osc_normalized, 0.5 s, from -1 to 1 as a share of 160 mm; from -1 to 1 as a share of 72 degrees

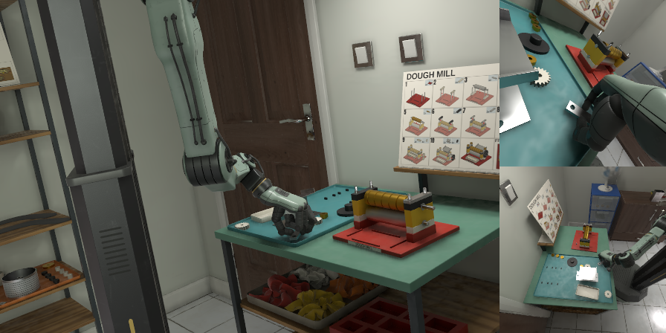R 344 312 770, 4 -3 -100, 86 -51 5, 7, tips 22 37 129, 24 72 130, 8 52 78, -14 50 69. Base. Camera -1 -1158 1300, 16 97 -20, 97 -19 -16

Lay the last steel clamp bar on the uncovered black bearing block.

[0.311, -0.037, 0.363, -0.005, 0.001, -0.133, 1.00, 0.000, 0.000, 0.000, 0.000, 0.000, 0.000, 0.000, 0.006, -0.010, 0.000, 0.012, -0.010, 0.000, 0.000, 0.000]
